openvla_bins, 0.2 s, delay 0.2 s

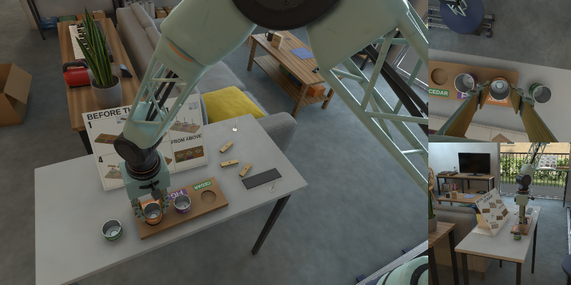R -205 225 853, -8 68 73, -90 27 -35, 56. Base. Camera 872, 8 -67 -73

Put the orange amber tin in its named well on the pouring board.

128 131 131 128 128 128 68 128 128 128
